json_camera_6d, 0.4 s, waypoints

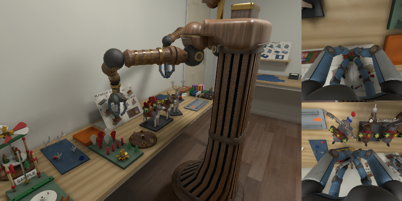R 136 -209 1531, 2 94 35, -99 6 -11, 12, tips 0 -15 179, 16 0 179, -1 16 179, -16 -1 179. L -257 105 1426, 2 94 35, 4 35 -94, 34, tips 0 27 178, 27 0 179, 0 -26 178, -26 0 179. Base. Camera 711, -2 -93 -35
{"right": {"position": [0.136, -0.209, 1.531], "rotation": [0.121, 0.347, -0.930, -0.992, 0.061, -0.107], "gripper": 0.012, "thumb": [0.000, -0.015, 0.179], "index": [0.016, 0.000, 0.179], "middle": [-0.001, 0.016, 0.179], "ring": [-0.016, -0.001, 0.179]}, "left": {"position": [-0.257, 0.105, 1.426], "rotation": [0.999, -0.036, 0.028, 0.039, 0.350, -0.936], "gripper": 0.034, "thumb": [0.000, 0.027, 0.178], "index": [0.027, 0.000, 0.179], "middle": [0.000, -0.026, 0.178], "ring": [-0.026, 0.000, 0.179]}, "base": [0.000, 0.000, 0.000]}

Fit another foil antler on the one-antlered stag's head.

{"right": {"position": [0.161, -0.153, 1.429], "rotation": [0.112, 0.337, -0.935, -0.993, 0.062, -0.097], "gripper": 0.000, "thumb": [0.000, -0.009, 0.176], "index": [0.007, -0.001, 0.175], "middle": [0.000, 0.008, 0.174], "ring": [-0.009, 0.000, 0.175]}, "left": {"position": [-0.257, 0.104, 1.425], "rotation": [0.999, -0.036, 0.029, 0.039, 0.350, -0.936], "gripper": 0.034, "thumb": [0.000, 0.027, 0.178], "index": [0.027, 0.000, 0.178], "middle": [0.000, -0.027, 0.179], "ring": [-0.026, 0.000, 0.179]}, "base": [0.000, 0.000, 0.000]}
